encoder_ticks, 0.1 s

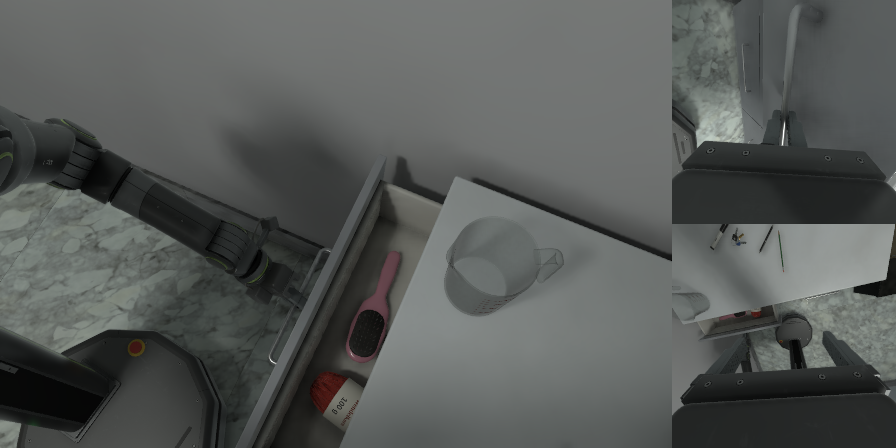R joints 122 -8 3 28 -115 33, 598 89 766, 0 0 -100, 0 -100 0, 110. L joints -23 22 86 24 -26 -91, 343 419 83, 62 7 -78, 78 9 62, 10. Torso joints 929. Camera 561 187 1219, -20 33 -92, 85 52 1
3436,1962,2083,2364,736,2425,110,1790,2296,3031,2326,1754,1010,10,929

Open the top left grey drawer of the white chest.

3435,1961,2084,2363,736,2425,110,1724,2291,3063,2335,1778,994,0,929
